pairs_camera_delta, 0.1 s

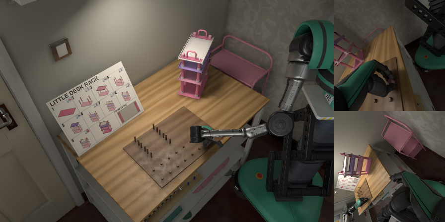R 783 -253 1437, -86 46 -23, -25 2 97, 96, tips 15 -12 123, 21 106 124, 4 106 125, -13 107 122, -28 104 102. L 195 158 1380, 4 64 77, -51 67 -54, 10, tips 16 -35 124, 24 -59 125, 6 -60 125, -10 -40 64, -21 -39 58. Base. Camera 1152, -1 -68 -74

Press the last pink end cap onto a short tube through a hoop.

R: thumb thumb_x=+0 thumb_y=+0 thumb_z=+0 | L: position x=+0 y=-26 z=-14 grip=-10 thumb thumb_x=+1 thumb_y=-13 thumb_z=-4 index index_x=-2 index_y=+8 index_z=-3 middle middle_x=+0 middle_y=+7 middle_z=-3 ring ring_x=+0 ring_y=+0 ring_z=-3 little little_x=+1 little_y=+0 little_z=-1 | base forward=+0 left=+0 turn_left=+0.0
